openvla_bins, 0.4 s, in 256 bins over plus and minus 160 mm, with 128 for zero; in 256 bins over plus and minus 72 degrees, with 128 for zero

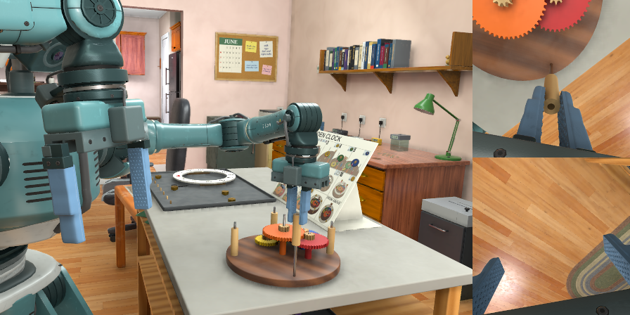R -136 60 450, 9 99 13, 35 -16 92, 110. L 129 126 867, -3 99 17, 81 12 -57, 16. Base. Camera 424, 3 -98 -17

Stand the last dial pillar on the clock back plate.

128 128 128 128 128 128 255 127 156 133 128 128 128 0 128 128 128
